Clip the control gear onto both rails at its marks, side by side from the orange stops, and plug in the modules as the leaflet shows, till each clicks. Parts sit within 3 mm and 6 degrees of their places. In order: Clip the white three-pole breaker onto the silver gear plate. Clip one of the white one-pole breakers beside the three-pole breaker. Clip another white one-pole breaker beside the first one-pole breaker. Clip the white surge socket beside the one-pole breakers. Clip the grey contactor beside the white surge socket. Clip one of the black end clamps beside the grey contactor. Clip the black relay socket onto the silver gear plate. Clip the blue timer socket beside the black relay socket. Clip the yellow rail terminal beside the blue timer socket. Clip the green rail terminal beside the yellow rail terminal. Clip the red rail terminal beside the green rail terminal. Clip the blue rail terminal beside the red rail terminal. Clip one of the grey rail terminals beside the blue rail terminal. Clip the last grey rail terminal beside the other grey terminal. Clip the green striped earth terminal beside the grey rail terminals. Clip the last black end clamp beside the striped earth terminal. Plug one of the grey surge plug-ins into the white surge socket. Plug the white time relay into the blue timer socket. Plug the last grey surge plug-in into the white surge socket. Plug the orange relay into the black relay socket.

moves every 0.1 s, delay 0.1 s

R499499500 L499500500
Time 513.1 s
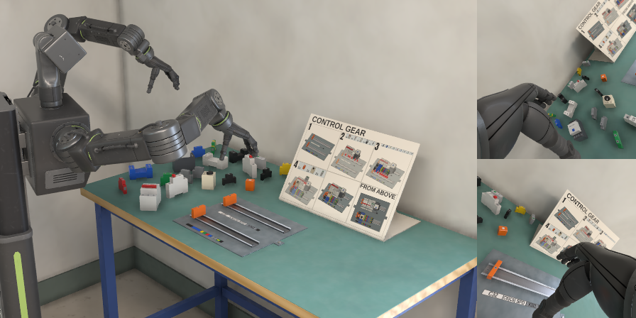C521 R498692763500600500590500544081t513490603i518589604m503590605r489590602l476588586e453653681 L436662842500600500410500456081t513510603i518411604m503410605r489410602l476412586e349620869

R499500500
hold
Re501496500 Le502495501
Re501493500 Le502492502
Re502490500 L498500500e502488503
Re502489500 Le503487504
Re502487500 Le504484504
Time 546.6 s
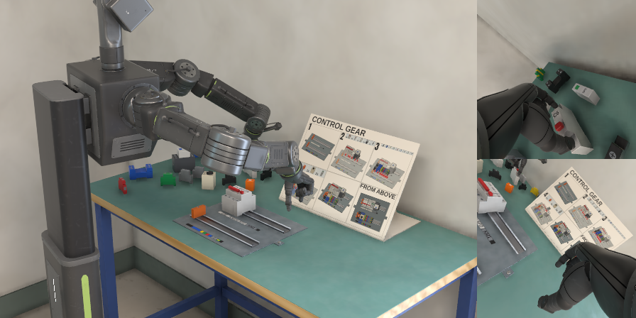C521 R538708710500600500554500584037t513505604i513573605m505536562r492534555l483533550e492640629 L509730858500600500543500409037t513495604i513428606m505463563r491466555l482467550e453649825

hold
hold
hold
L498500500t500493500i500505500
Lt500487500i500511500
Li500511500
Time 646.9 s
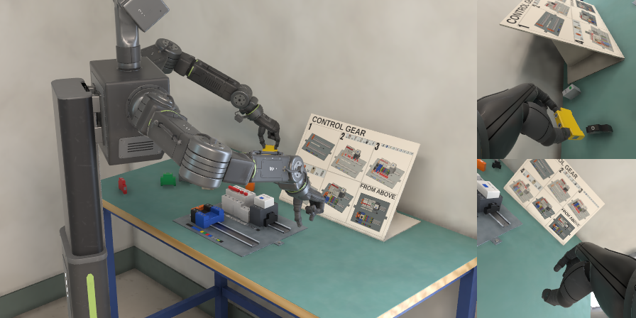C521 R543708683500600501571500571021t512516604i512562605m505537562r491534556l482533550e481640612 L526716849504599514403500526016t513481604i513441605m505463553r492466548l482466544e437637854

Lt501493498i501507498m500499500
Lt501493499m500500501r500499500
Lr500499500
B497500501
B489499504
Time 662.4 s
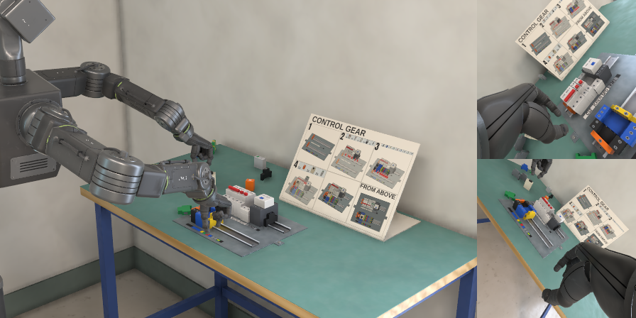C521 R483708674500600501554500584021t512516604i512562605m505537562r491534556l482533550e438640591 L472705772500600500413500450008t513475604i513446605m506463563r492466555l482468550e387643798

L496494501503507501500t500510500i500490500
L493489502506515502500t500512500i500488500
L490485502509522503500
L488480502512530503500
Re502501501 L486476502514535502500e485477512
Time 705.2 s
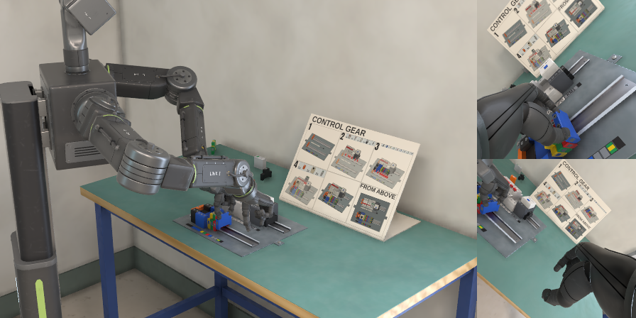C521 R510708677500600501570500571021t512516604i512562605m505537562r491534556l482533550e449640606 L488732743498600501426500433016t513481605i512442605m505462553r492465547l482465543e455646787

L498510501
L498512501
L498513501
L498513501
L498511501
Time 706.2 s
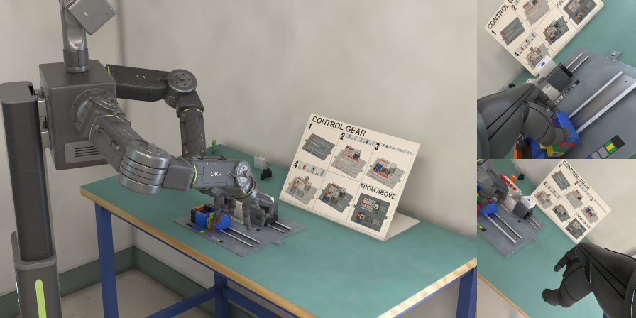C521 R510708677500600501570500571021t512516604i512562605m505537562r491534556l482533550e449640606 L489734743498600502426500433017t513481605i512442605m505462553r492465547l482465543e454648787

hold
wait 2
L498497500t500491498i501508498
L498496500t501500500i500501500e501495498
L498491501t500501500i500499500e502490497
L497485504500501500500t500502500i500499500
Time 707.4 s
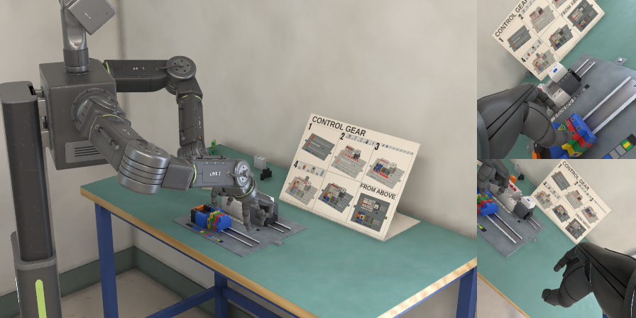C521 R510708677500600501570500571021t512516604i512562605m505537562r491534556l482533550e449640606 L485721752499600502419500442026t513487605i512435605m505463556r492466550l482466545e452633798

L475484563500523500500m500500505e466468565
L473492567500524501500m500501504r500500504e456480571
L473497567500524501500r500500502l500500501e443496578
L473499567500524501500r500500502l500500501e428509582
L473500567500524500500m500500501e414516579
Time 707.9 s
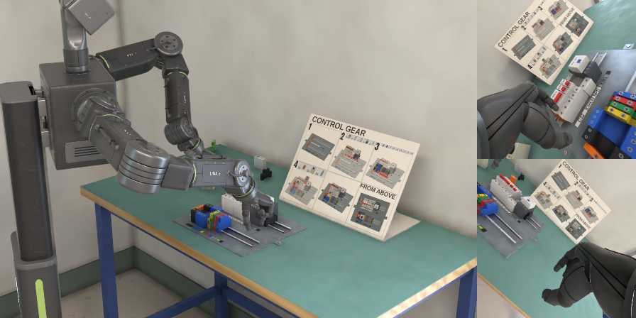C521 R510708677500600501570500571021t512516604i512562605m505537562r491534556l482533550e449640606 L477717776499600502405500468027t512488605i513434605m505464562r492466555l481467547e434626827

L472500568499524500500l501501503e404518568
L472500568499524500500e400517554
L472500568500525500500e401513540
L473500568500525500500e409509526
L474500567500525499500e422506514
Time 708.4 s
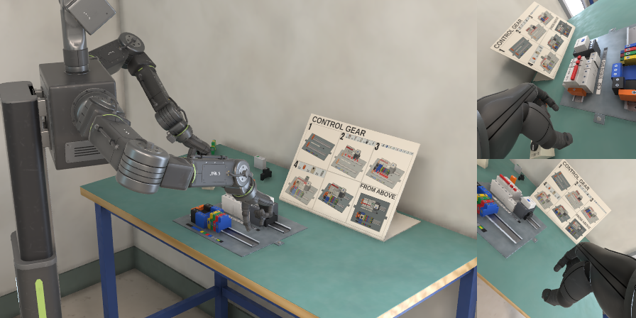C521 R510708677500600501570500571021t512516604i512562605m505537562r491534556l482533550e449640606 L466717803499600501400499502027t512488605i513434605m505463562r492466556l482468550e396632849

L475501565499524499500e438502506
L478505561499522499500e454504502
L480510557500521499500e465508501
L483517552500519499500e477515501
Re500500500 L483525547500517499500e487520500
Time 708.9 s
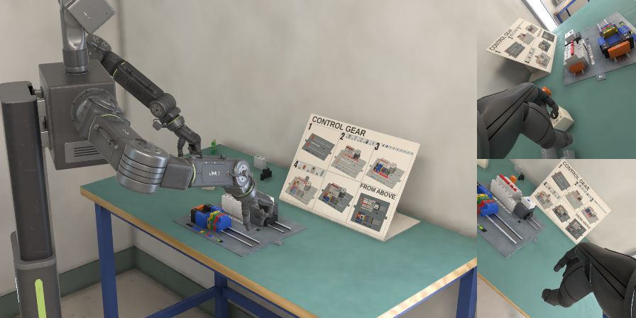C521 R510708677500600501570500571021t512516604i512562605m505537562r491534556l482533550e449640606 L456721830499600501406499535027t512488605i513434605m505463562r492466556l482468550e375635850

L486527537500514499500e496520499
L490524525500510499500e501516499
L494517514500506499500
L497509506
hold
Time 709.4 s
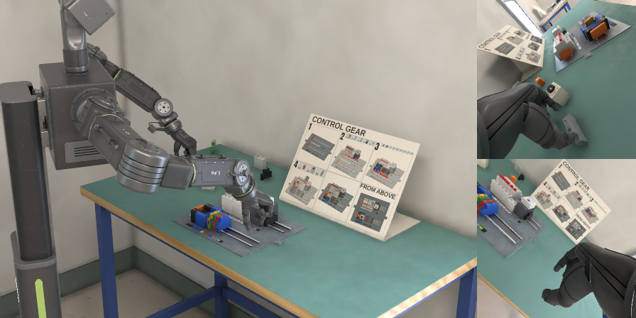C521 R510708678500600501570500571021t512516604i512562605m505537562r491534556l482533550e449640606 L453729840500600500412500547027t512488605i513434605m505463562r492466556l482468550e375641850

hold
hold
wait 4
L500499498
hold
hold
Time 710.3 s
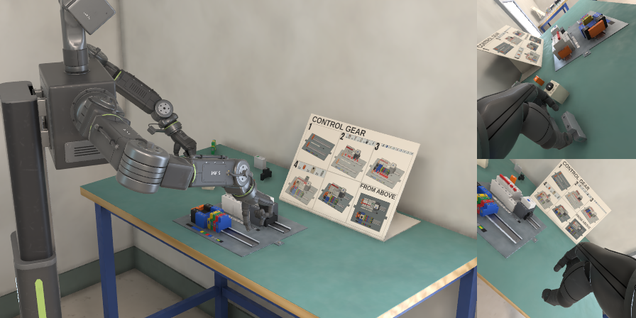C521 R510708678500600501570500571021t512516604i512562605m505537562r491534556l482533550e449640606 L453730840500600500412500548027t512488605i513434605m505463562r492466556l482468550e375641850

hold
L499500500
hold
L499503500
L499507499
L498512499
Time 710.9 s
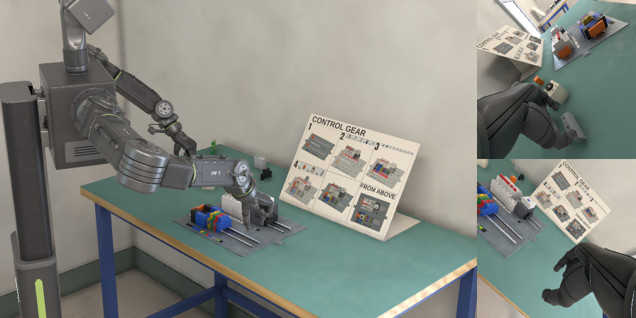C521 R510708677500600501570500571021t512516604i512562605m505537562r491534556l482533550e449640606 L453731840500600500412500547027t512488605i513434605m505463562r492466556l482468550e375641850

L498515499
L498513499
hold
L499504499
L499501499
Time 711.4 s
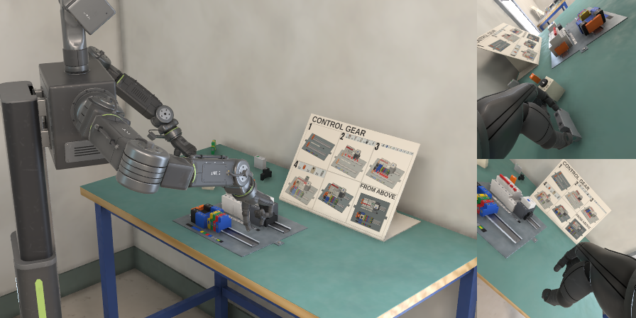C521 R510708678500600501570500571021t512516604i512562605m505537562r491534556l482533550e449640606 L453735840500600500412500548027t512488605i513434605m505463562r492466556l482468550e377643850

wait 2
Lt500497500i500503500
L499500500t500491500i500508500
Lt500488500i500512500
L499498499t500498500i500502500
L500493498t501493498i501508498m500500499r500500499l500499499
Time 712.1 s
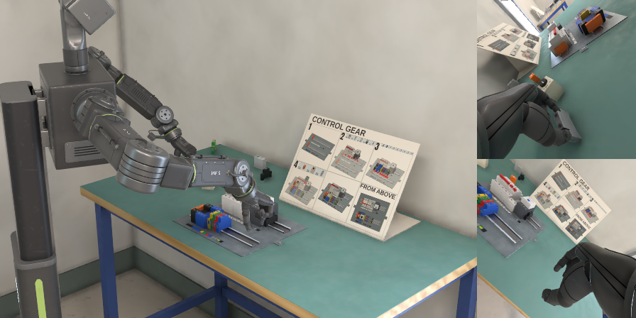C521 R510708677500600501570500571021t512516604i512562605m505537562r491534556l482533550e449640606 L453735840500600500412500548019t512483605i512438606m505463562r492466556l482468550e377643850

L501486496500499500500t501492498i501509498m500500497r500500497l500500498
L504474488500496500500t501490498i501510498e487496499
L507462478500492500500t501489498i501510498m500500497l500500498e481495499
L512453465500488500500t501488498i501511498m500500497r500500498l501500498e484492500
L517447454500484499500t501487497i501512497r500500498
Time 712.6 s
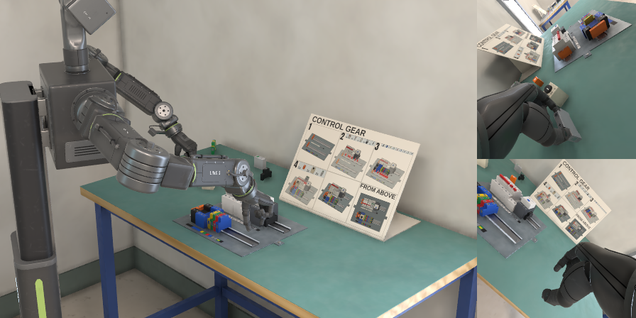C521 R510708678500600501570500571021t512516604i512562605m505537562r491534556l482533550e449640606 L455725834499600500409499542016t513481604i513441605m505463558r492466553l482467547e372641850

L521447445500480499500t501486497i502514497m500500497r500500498l500500498
L524450440500478499500t501485496i502515496r500500498
L526458436500477499500t501484496i502516495m500500498r500500498l500499498
L526468434500476499500
L527480431499475499500t501483495i502517495m500499498r500499498
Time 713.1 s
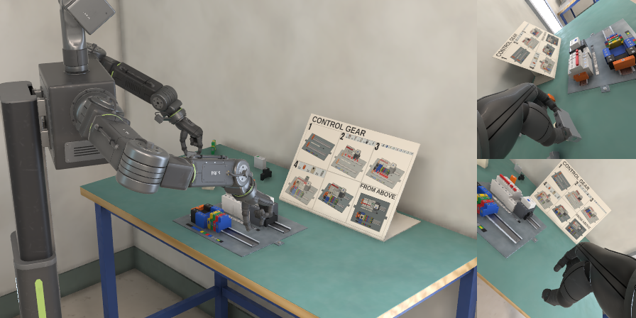C521 R510708677500600501570500571021t512516604i512562605m505537562r491534556l482533550e449640606 L463708813499600501402499518016t513481604i513442605m506463555r492466550l482467545e380639851

L528489429499474498500e583505487
L528495428499474498500l500499499e593505477
L528497427499474498500e599504464
L527498426499474499500t501483496m500500499r499499499l500499499e601495451
Re500501501 L527499426500474499500e601482435
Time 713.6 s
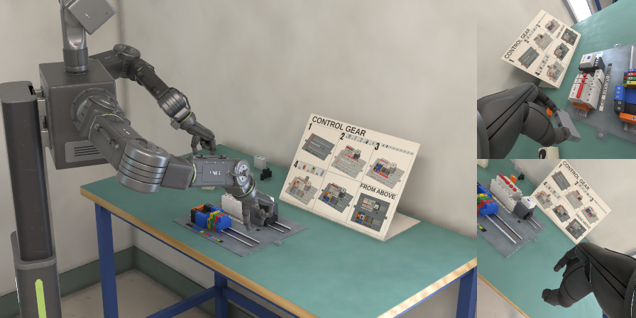C521 R510708677500600501570500571021t512516604i512562605m505537562r491534556l482533550e449640606 L475704785500600500402500483016t512481604i512442605m506462553r492465548l482465544e416640841

L527499427500474499500e596465417
L526500428501474499500e584457405
L525506430501475499500e568462399
L524514433501476499500e552476399
L521529441500479499500e537502411
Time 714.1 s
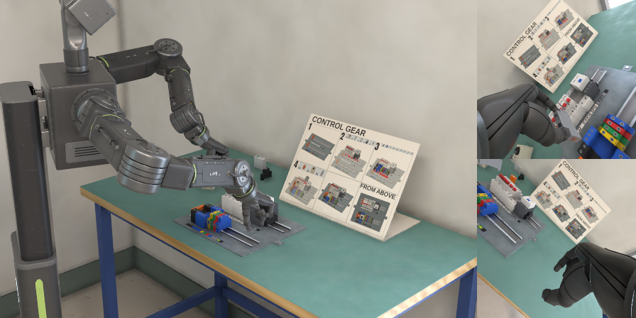C521 R510708677500600501570500571021t512516604i512562605m505537562r491534556l482533550e449640606 L487706753500600501416500446016t512481604i512442605m506462553r491465547l482465543e449627805

L516543452500483499500e525526428
Re501500501 L511553468499489499500e515544451
L505556481499494499500e507551469
L502547491499497499500e501546486
L499535497
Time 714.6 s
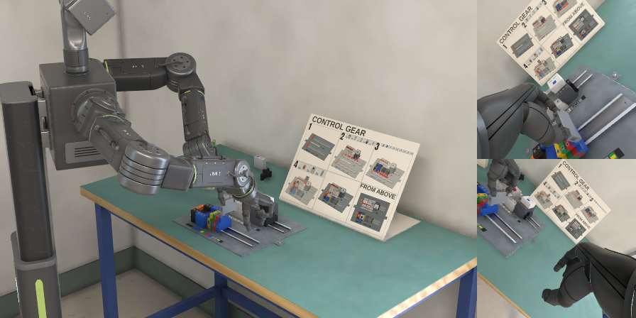C521 R510708677500600501570500571021t512516604i512562605m505537562r491534556l482533550e449640606 L492724740500600501426501433016t512481604i512442605m506462553r491465547l482465543e455641785

L498520499
hold
L498504501
hold
hold
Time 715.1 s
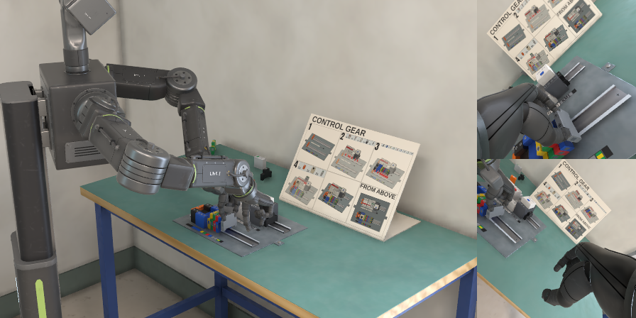C521 R510708677500600501570500571021t512516604i512562605m505537562r491534556l482533550e449640606 L492731739501600500426501433016t512481604i512442605m506462553r491465547l482465543e455646784

hold
hold
hold
L498499501
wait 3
L495501505500501501500
L492503509501501502500
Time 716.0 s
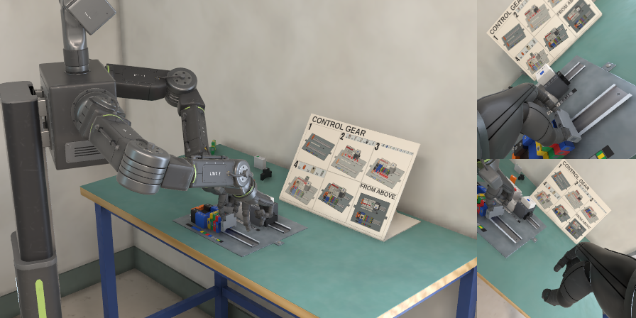C521 R510708677500600501570500571021t512516604i512562605m505537562r491534556l482533550e449640606 L492731740500600500426500433016t512481604i512442605m506462553r491465547l482465543e455646785

L492505509
L495507506t500483495r500499499
L497508503
L498510501e498513500
L498512501e497516502
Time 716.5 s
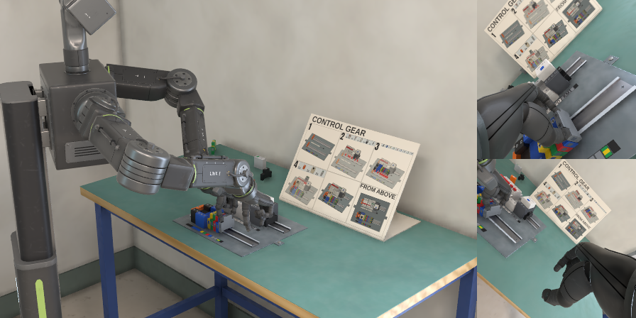C521 R510708677500600501570500571021t512516604i512562605m505537562r491534556l482533550e449640606 L490734742499600501425500433016t512481604i512442605m506462553r491464547l482465543e455648786

L498513501
L498513502
L498511502t502483496
L498505502
L499499501e501496498
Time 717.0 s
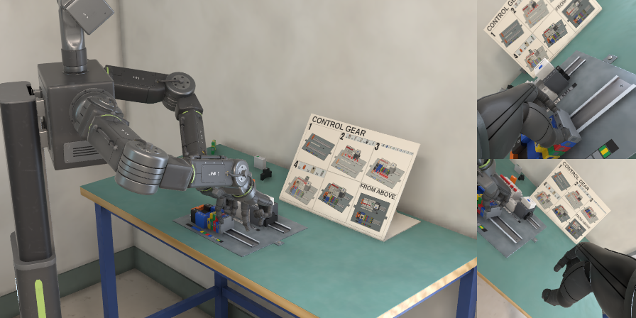C521 R510708677500600501570499571021t512516604i512562605m505537562r491534556l482533550e449640606 L490734742500600501425500433016t512481604i512442605m506462553r491464547l482465543e454650787

L499498501e502492496
Le501495497
hold
hold
L498498501
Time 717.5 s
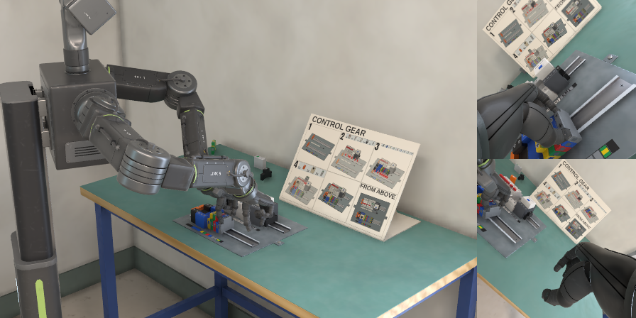C521 R510708677500600501570500571021t512516604i512562605m505537562r491534556l482533550e449640606 L490734742499600501425500433017t513482604i512443605m506462553r491464547l482465543e454649786

hold
Lt500491498i501508498
L499497501t499500500i500501500
L498494501t500501500i500499500
L498489502500501500500t500501500i500499500e501491502
L497480508500502500500t500501500i500498500e501482508
L495469517500505500500t500502500i500497500e499469520
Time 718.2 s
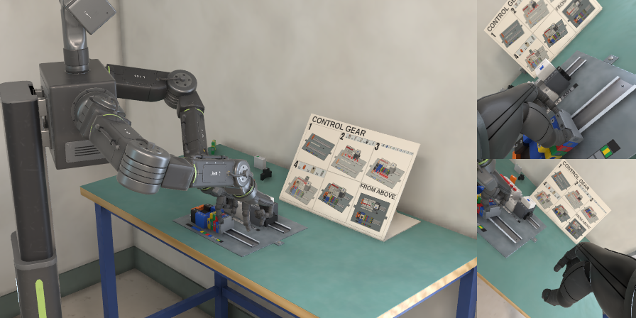C521 R510708677500600501570500571021t512516604i512562605m505537562r491534556l482533550e449640606 L490732742499600501425500434020t513484604i512441605m506462553r491464547l482465543e454646787

Re500502501 L491463532500509500500t500505500i500494500m500501504r500501503l500501501e494458534
L487463549500514500500t500504500i500494500m500500505l500502505e486452550
L483470564500518500500m500500505r500502506l500501504
L480480575500521500500m500500505r500500503l500500502
L478490580499523501500m500500504r500500503l500500501e450480582
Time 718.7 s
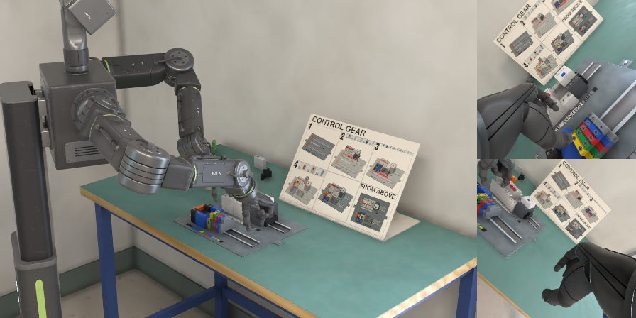C521 R510708677500600501570500571021t512516604i512562605m505537562r491534556l482533550e449640606 L487719758500600501415501447027t513488604i512434605m506463558r492466552l482467547e448629808

L477495582499524501500m500500504r500500502l500500501e433497589
L477498583499524501500e416515589
L477499584500524500500r500500502l501500501e403524581
L476500585500525499500r500500501l501500501e396525566
L476500586500525499500l500500501e397521549
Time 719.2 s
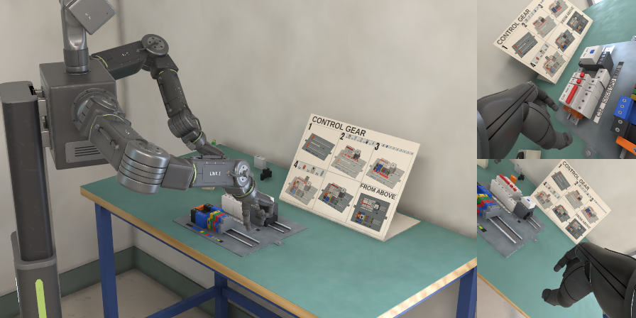C521 R510708677500600501570500571021t512516604i512562605m505537562r491534556l482533550e449640606 L479717791499600500403499478028t513488604i512434605m506463562r492466555l482467548e416633841

L477500586500525499500r500501501l500500501e405516533
L477500586500524500500e419510520
L479503583500524499500e437508510
L481508578500522499500e457506505
L483515572500520498500e474511501
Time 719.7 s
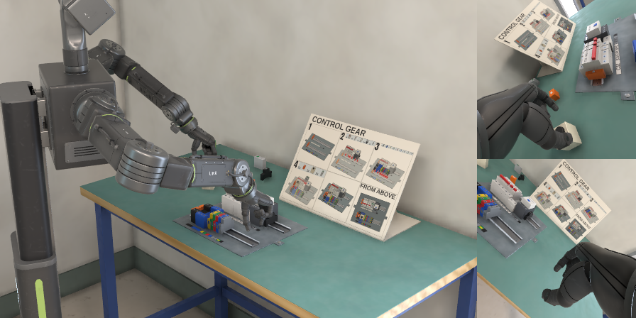C521 R510708677500600501570500571021t512516604i512562605m505537562r491534556l482533550e449640606 L469718825498600500401498512028t513488604i512434605m506463562r492466556l482467549e384638850

L486523562500517498500e489514500
L489526549500514498500e498518499
L492525533501510499500
L495519519501507499500
L497511509
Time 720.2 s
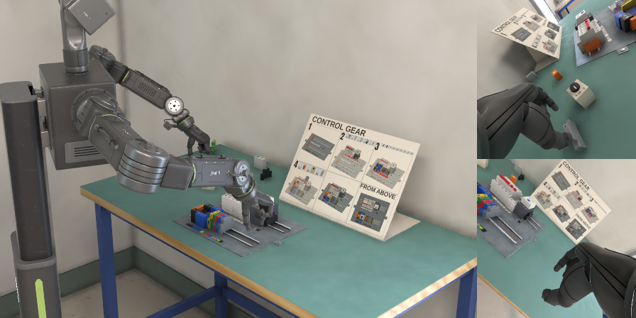C521 R510708678500600501570500571021t512516604i512562605m505537562r491534556l482533550e449640606 L465728847500600500405500533028t513488604i512434605m506463562r492466556l482467549e382644850

L498505503
hold
hold
hold
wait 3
L500499498
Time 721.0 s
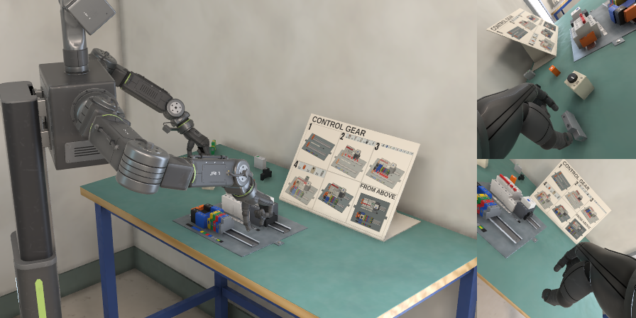C521 R510708678500600501570500571021t512516604i512562605m505537562r491534556l482533550e449640606 L464730848500600500406500534028t513488604i512434605m506463562r492466556l482467549e382645850

hold
hold
hold
hold
L499505499
L498510498
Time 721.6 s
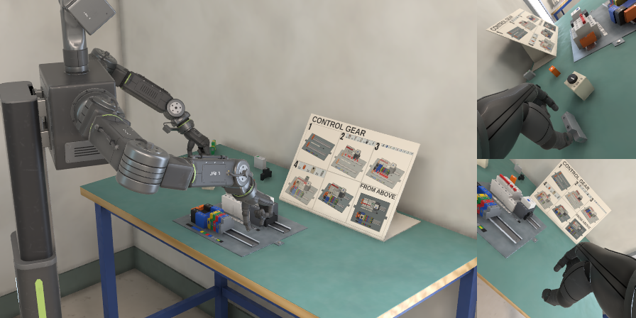C521 R510708677500600501570500571021t512516604i512562605m505537562r491534556l482533550e449640606 L465730848500600500406500534028t513488604i512434605m506463562r492466556l482467549e383645850

L499515498500499500500
L499515498
L499511499
hold
hold
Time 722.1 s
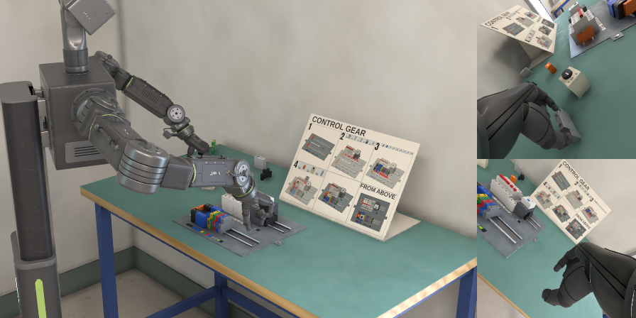C521 R510708678500600501570500571021t512516604i512562605m505537562r491534556l482533550e449640606 L464735847500600500406500533028t513488604i512434605m506463562r492466556l482467549e384647850

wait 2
L499500499t500494500i500506500
Lt500489500i500511500
Lt500488500i501512500
L499498500t500498499i501503499
L499493500t501494498i502507498m500500498r500500498l501500499
